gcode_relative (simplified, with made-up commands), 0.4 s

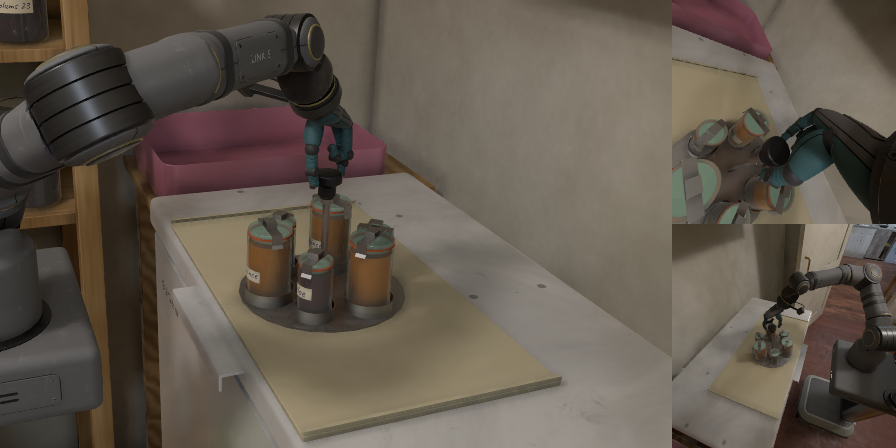R 499 56 182, 0 -1 -100, 85 53 0, 32, tips 13 9 104, 13 69 105, 6 36 62. Base. Camera 70 -927 562, 38 84 -39, 92 -39 5

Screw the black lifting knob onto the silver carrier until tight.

G91 G1 X-0.2 Y0.4 Z-0.3 A-0.1 B0.5 C42.6 S31.9
